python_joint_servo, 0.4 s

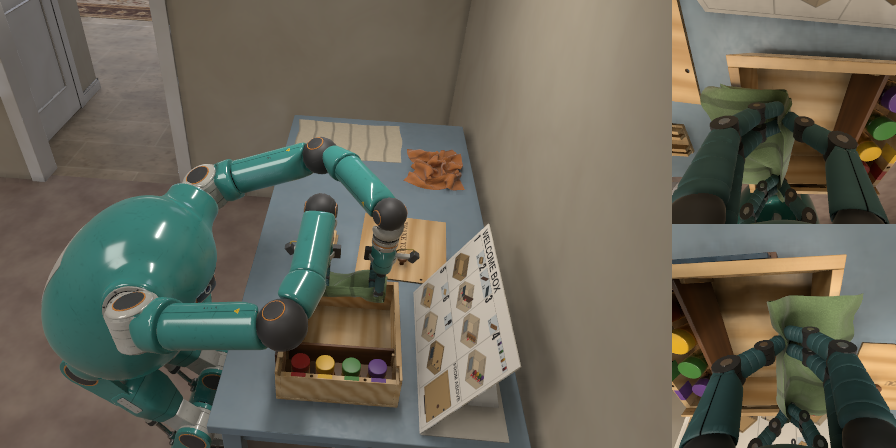R joints 134 43 -72 101 107 -96 -4, 437 16 134, 2 -1 -100, -7 100 -1, 0, tips 0 -6 143, 12 8 144, -12 9 145. L joints 140 41 -90 70 -65 92 -29, 572 24 137, -4 -1 -100, 6 -100 1, 0, tips 0 6 142, 12 -8 144, -12 -8 145. Torso joints 327. Base. Camera 548 -903 1090, -7 77 -63, 99 12 4
right.servo_j([2.342, 0.742, -1.255, 1.767, 1.870, -1.683, -0.067])
right.gripper.move(0.000)
right.move_thumb(0.000, -0.006, 0.143)
right.move_index(0.012, 0.008, 0.144)
right.move_middle(-0.012, 0.009, 0.145)
left.servo_j([2.449, 0.717, -1.575, 1.215, -1.129, 1.610, -0.509])
left.gripper.move(0.000)
left.move_thumb(0.000, 0.006, 0.142)
left.move_index(0.012, -0.008, 0.144)
left.move_middle(-0.012, -0.008, 0.145)
torso.move(0.327)
base.move(0.000, 0.000, 0.000)

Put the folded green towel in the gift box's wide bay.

right.servo_j([2.296, 0.792, -1.265, 1.833, 1.839, -1.659, -0.068])
right.gripper.move(0.001)
right.move_thumb(0.000, 0.009, 0.135)
right.move_index(0.012, -0.003, 0.140)
right.move_middle(-0.012, -0.004, 0.139)
left.servo_j([2.424, 0.667, -1.579, 1.192, -1.145, 1.577, -0.493])
left.move_thumb(0.000, -0.007, 0.135)
left.move_index(0.012, 0.003, 0.139)
left.move_middle(-0.012, 0.004, 0.140)
